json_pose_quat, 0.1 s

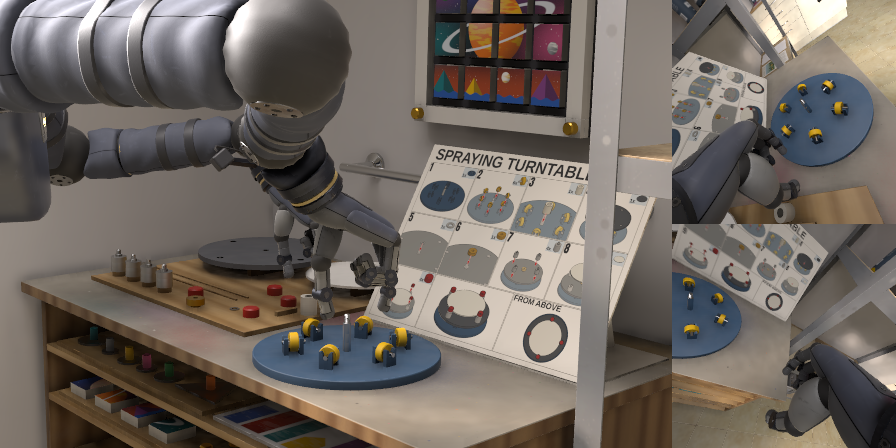R 451 -160 151, 0 0 -100, 99 14 0, 36, tips 15 12 124, 15 81 125, 6 44 74, -10 40 66, -21 39 60. L 509 244 92, 0 0 -100, -62 79 0, 24, tips 15 -20 124, 15 -75 125, 6 -43 74, -10 -40 66, -22 -39 59. Base. Camera 61 -1266 461, 31 93 -18, 95 -31 1
{"right": {"position": [0.451, -0.160, 0.151], "rotation": [0.001, -0.656, -0.755, -0.002], "gripper": 0.036, "thumb": [0.015, 0.012, 0.124], "index": [0.015, 0.081, 0.125], "middle": [0.006, 0.044, 0.074], "ring": [-0.010, 0.040, 0.066], "little": [-0.021, 0.039, 0.060]}, "left": {"position": [0.509, 0.244, 0.092], "rotation": [0.002, 0.326, -0.945, 0.001], "gripper": 0.024, "thumb": [0.015, -0.020, 0.124], "index": [0.015, -0.075, 0.125], "middle": [0.006, -0.043, 0.074], "ring": [-0.010, -0.040, 0.066], "little": [-0.022, -0.039, 0.059]}, "base": [0.000, 0.000, 0.000]}

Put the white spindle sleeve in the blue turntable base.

{"right": {"index": [0.015, 0.082, 0.125]}, "left": {"position": [0.523, 0.277, 0.091], "rotation": [0.001, 0.394, -0.919, -0.001], "thumb": [0.015, -0.019, 0.124]}}
